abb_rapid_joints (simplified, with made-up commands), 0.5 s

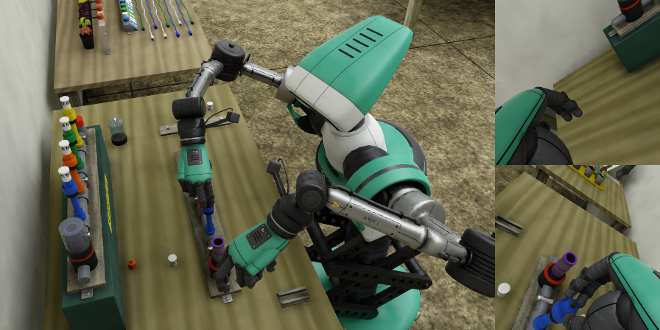R joints 129 31 -91 96 122 -60 -15, 497 55 172, -5 5 -100, 17 98 4, 13, tips 14 31 125, 25 61 127, 6 58 125, -10 43 56, -22 41 51. L joints 35 112 16 114 103 -79 36, 477 359 262, 1 -1 -100, -99 -13 -1, 76, tips 15 0 125, 24 -89 126, 6 -93 125, -10 -40 66, -21 -39 59. Torso joints 114. Base. Camera 612 865 1001, -19 -72 -67, -96 27 -1
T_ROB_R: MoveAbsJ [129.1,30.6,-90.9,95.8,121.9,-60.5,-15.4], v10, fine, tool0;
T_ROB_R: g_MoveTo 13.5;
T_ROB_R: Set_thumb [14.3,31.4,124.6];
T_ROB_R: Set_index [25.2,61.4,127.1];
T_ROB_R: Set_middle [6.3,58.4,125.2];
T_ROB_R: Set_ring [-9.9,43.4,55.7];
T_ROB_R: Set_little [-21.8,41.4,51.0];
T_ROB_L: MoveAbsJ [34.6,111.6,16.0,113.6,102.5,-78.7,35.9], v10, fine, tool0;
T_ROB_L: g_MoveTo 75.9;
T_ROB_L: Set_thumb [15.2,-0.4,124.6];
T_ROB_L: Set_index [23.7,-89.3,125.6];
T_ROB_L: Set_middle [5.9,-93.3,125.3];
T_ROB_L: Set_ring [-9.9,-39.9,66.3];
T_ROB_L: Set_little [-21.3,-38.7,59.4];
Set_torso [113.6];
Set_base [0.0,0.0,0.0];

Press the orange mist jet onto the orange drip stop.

T_ROB_R: MoveAbsJ [134.1,40.2,-89.7,101.1,123.6,-64.5,-11.3], v150, fine, tool0;
T_ROB_R: g_MoveTo 37.6;
T_ROB_R: Set_thumb [15.3,20.6,124.1];
T_ROB_R: Set_index [23.6,73.1,125.6];
T_ROB_R: Set_middle [6.3,72.3,125.1];
T_ROB_R: Set_ring [-9.9,41.3,61.3];
T_ROB_R: Set_little [-20.8,39.2,56.1];
T_ROB_L: MoveAbsJ [7.7,136.0,29.8,110.6,101.3,-66.4,70.2], v300, fine, tool0;
T_ROB_L: g_MoveTo 39.3;
T_ROB_L: Set_thumb [15.2,-20.4,124.5];
T_ROB_L: Set_index [23.7,-75.0,125.6];
T_ROB_L: Set_middle [5.8,-74.4,125.3];
T_ROB_L: Set_ring [-10.0,-40.0,66.2];
T_ROB_L: Set_little [-21.0,-38.7,59.3];
